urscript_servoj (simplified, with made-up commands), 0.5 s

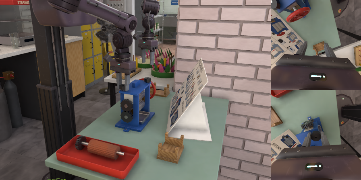R joints 80 25 -107 104 -71 -14 87, 386 -67 195, 0 0 -100, -99 16 0, 32. L joints 100 59 -125 124 -65 -10 -145, 358 244 242, 0 0 -100, -90 43 0, 60. Torso joints 925. Base. Camera 907 -932 552, -44 83 -35, 88 47 0
right: servoj([1.3968, 0.4443, -1.8686, 1.8145, -1.2418, -0.2405, 1.5135])
right: rq_move(181)
left: servoj([1.7540, 1.0383, -2.1737, 2.1631, -1.1431, -0.1704, -2.5298])
left: rq_move(116)
set_torso([0.925])
set_base([0.000, 0.000, 0.0000])

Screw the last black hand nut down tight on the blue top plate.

right: servoj([1.3939, 0.4473, -1.8576, 1.8153, -1.2529, -0.2407, 1.5798])
right: rq_move(116)
set_base([0.000, 0.000, -0.0006])
